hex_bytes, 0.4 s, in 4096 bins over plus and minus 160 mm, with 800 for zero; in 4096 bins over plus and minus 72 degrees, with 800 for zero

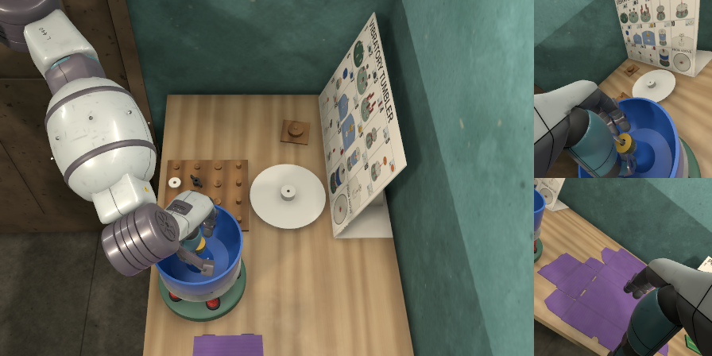R -201 891 94, 0 100 -1, 100 0 8, 119, tips 21 -14 152, 30 130 154, 6 130 154. L -100 919 465, 0 100 2, -28 2 -96, 37, tips 22 -29 153, 34 -87 155, 9 -87 154. Base. Camera 1098, 3 83 55, 100 -3 0

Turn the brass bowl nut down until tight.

8008008008008008000008008008008008008008008008007FF7F97F18067F25E8AF7800800800800800800800800800800800800
